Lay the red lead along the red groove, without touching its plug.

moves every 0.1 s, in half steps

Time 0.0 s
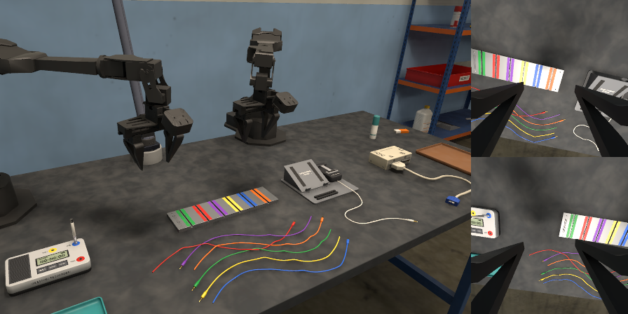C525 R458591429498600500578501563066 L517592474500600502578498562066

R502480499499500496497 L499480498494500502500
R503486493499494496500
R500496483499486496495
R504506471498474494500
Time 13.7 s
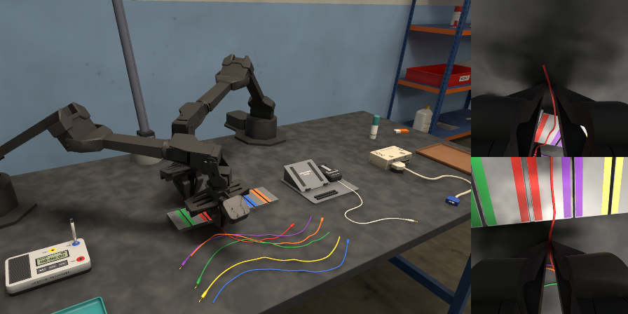C525 R496634431509598517589485542003 L474634460513598487576498565011

R509480503500500493497 L496494491495500503497
hold
L496494491495500503497
hold
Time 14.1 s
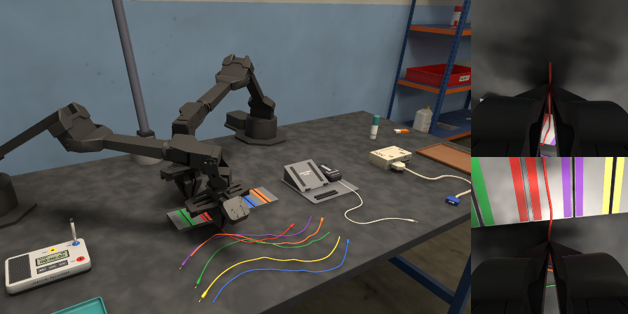C525 R496634431510598517589484542000 L474634460513598487575499566002

hold
hold
R508442502500500493500 L494456487493500504497
R512414499499500491500 L493422486491502508500
R513406494499500488500 L493416486489504512500
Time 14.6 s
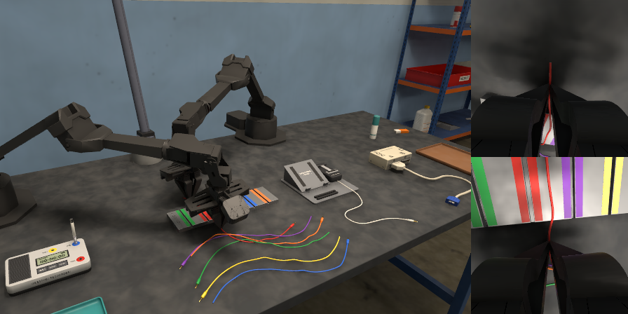C525 R496633431509598517589485542000 L474634460513598488576498565000

R514412485500500486500 L496418483482506517500
R511426481502498484500 L501424480476506526500
R510426476503496483500 L505438482472508531500
R508432476504496485500 L507446481471508536500
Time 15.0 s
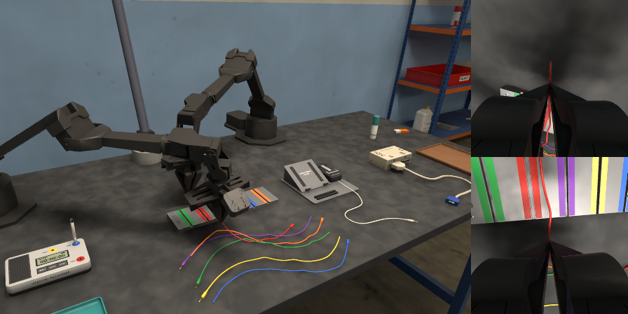C525 R496629430510598518589483543000 L473629459505598483578507563000

R504448478504496488500 L508450480470508537500
R502454482505494489500 L507454481470508537500
R503454483504494488500 L503456483468508539500
R505450482505494487500 L499456488468510539500
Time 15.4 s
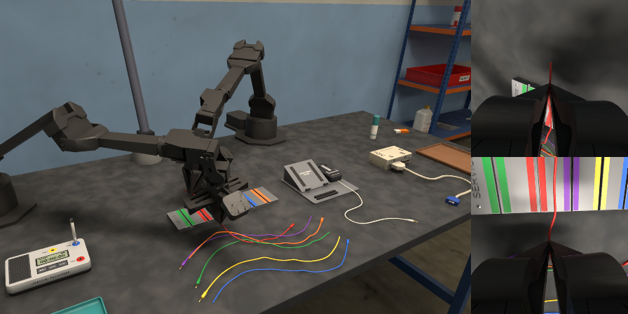C525 R495628427511597521587480546000 L475627458483594470577532555000

R505450482504496485500 L496456491468508539500
R507448481504496485500 L497458492470508537500
R507448481504496485500 L497458492470506537500
R506448484503494486500 L502458492473504535500
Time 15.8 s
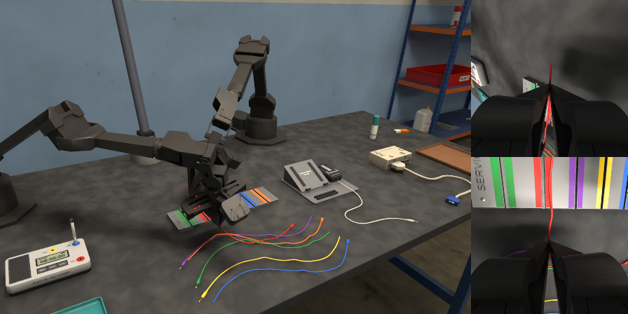C525 R495628426512596525585477547000 L474627458463584461574552543000

R507448488503496486500 L502458492477500530500
R506454498501496487500 L495466496483498521500
R505460511 L485476503487498513500
R504462517 L482480505491500508500
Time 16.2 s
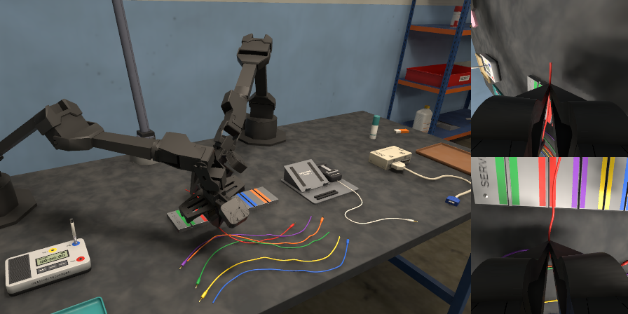C525 R494629425513595527584475549000 L474628458453577456567563539000

R505462518 L482480505
L485478503
hold
hold
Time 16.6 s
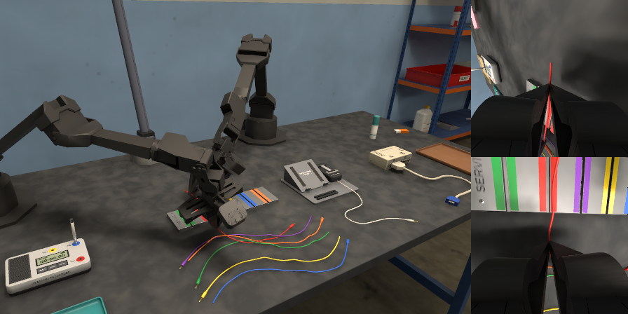C525 R493631427513595527584475549000 L472629460452576456566564538000

L495474496496500501500
hold
hold
R509450506 L485470503
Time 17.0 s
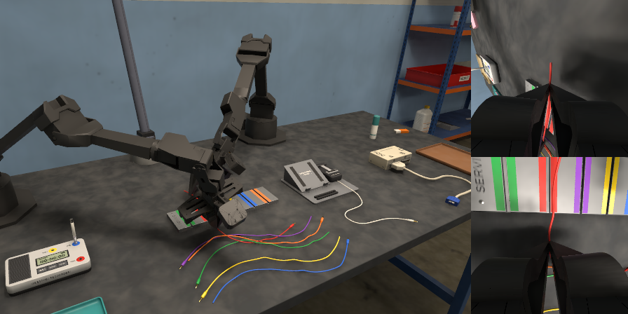C525 R493631427513595527584475549000 L473629460453576456566564539000

R507454507 L480468509492500503500
R508454509 L476472511
R508456509 L480470509492502503500
L482468505
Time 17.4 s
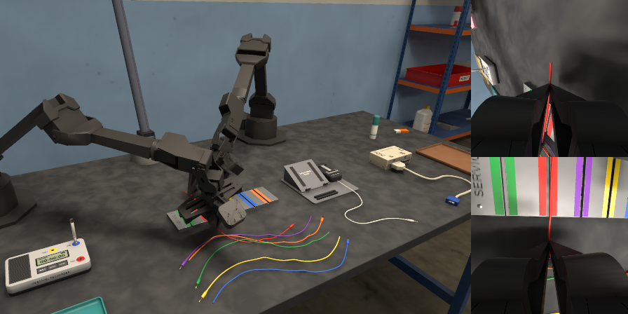C525 R493631428513595527583475549000 L471631461453576455566564539000

L484466501
hold
hold
R509452496495498489500 L479470497495502503500
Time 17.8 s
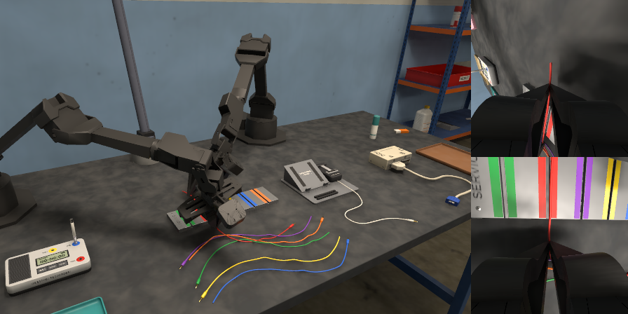C525 R493632429513595527583475549000 L471631462453576456566564539000

R507454496494498487500 L473474496497502507500
R505456497491498487500 L471478496500502507500
R506456498491500487500 L469482497501502509500
R506456498 L474486498503502508500
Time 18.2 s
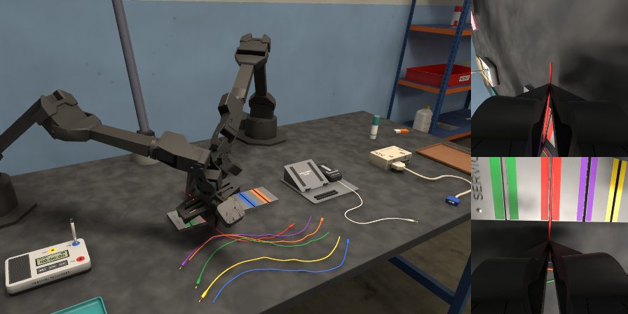C525 R492632429513596525583475550000 L470631462452576456565564540000

R507456500493502486500 L482488498
R509458499 L488488496502502506500
R511456498494504487500 L491488494
R512456497494502487500 L493488493499502506500
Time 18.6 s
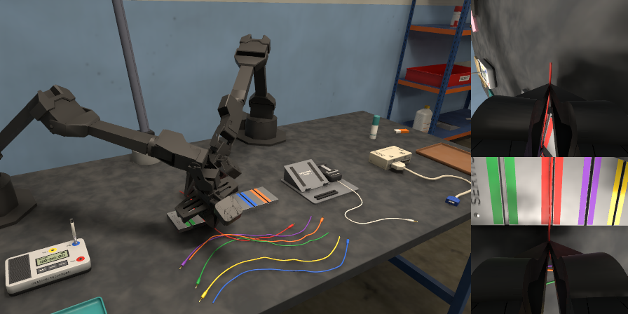C525 R492633430515596523582475551000 L469632463450576459564564542000

R511456495 L494486492498502504500
R511456495495502489500 L494484492
hold
hold
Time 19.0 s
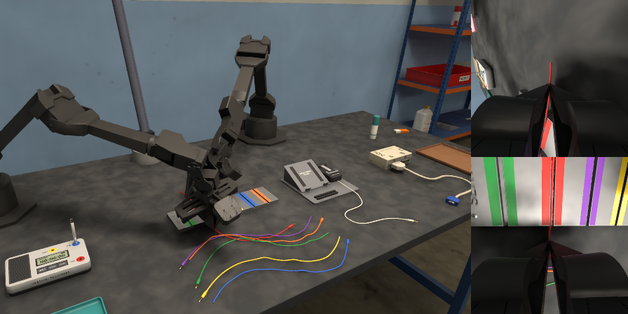C525 R492634430516596521582475551000 L469633463449577461563564543000

hold
L492490496497500502500
L493498500498500501500
L492502503
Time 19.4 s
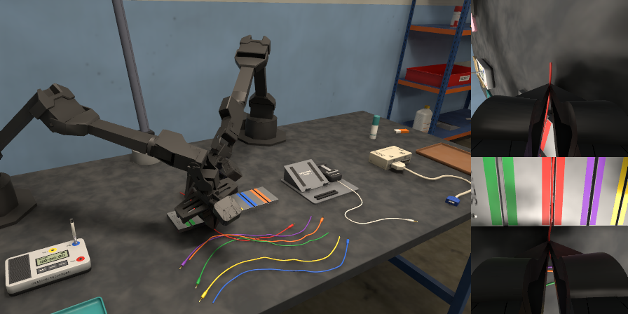C525 R492634430516597521583476551000 L469634463449576460563564544000

L492502503
hold
hold
hold
hold
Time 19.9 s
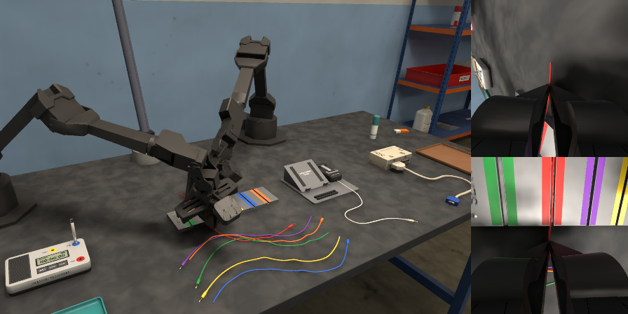C525 R492634430516597521583476551000 L470635463449577460563564544000

R512450497498500489513 L489490502498502501512
hold
hold
hold
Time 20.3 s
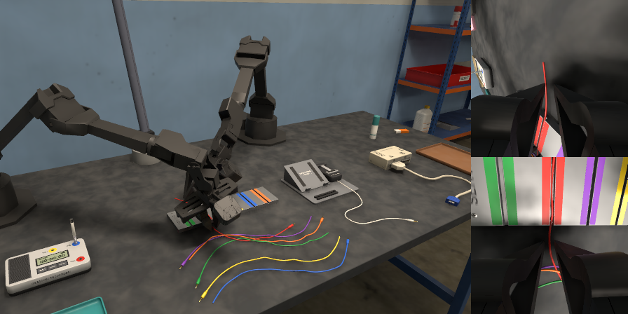C525 R492634430516597521582476551013 L469634463449576460562565544011

L492494503
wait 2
R511440488498502489500 L500476507
R508426480498504489507 L508456509497502499508
R505400475 L517432515
R501378473498504487524 L527408518494502502526
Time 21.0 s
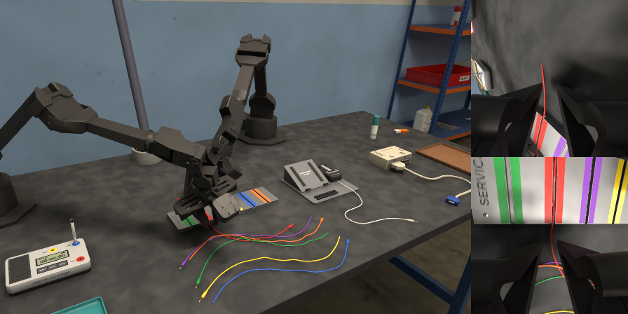C525 R491632429515597520583476551020 L470633465449577462563563544019

R484366470499502488500 L551390526
R463368467499500488530 L576388538491500501531
R441380463 L597396548
R431396455500500490519 L605406555492498503520
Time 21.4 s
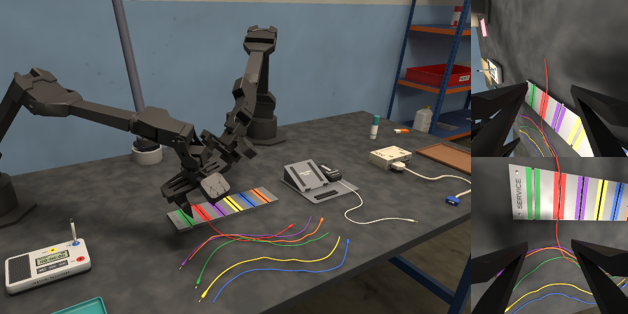C525 R485618425516596521582475551056 L479621471449577462564564543055

R435412454 L597422555
R448426458 L581438549
R467440472 L554454533
hold
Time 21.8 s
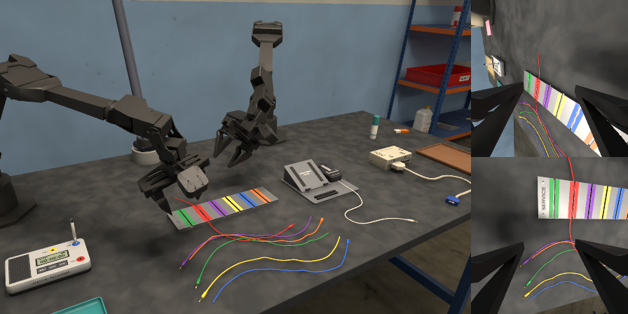C525 R475611419517596521583474550066 L494613480449576461563565543066

hold
R502462499
hold
hold
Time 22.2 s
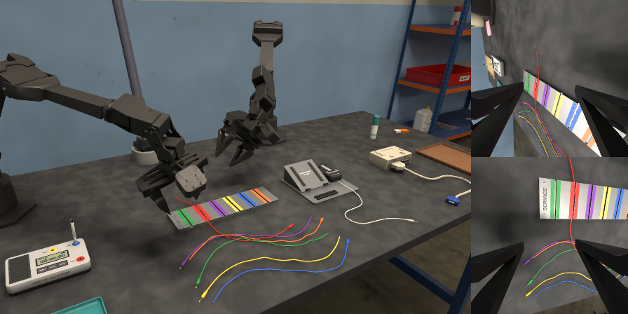C525 R475611419517596521583474550066 L495613480449576461563564544066

hold
hold
hold
hold
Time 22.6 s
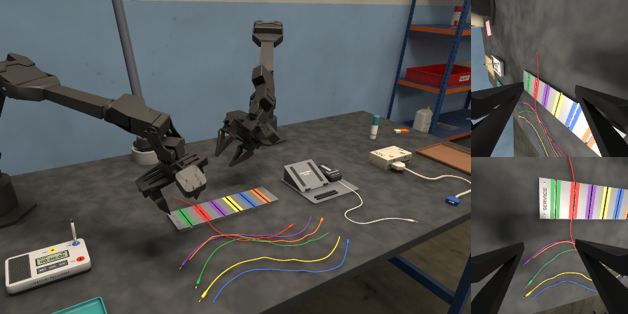C525 R475611419517596521583474550066 L495613480449576461563564544066

done
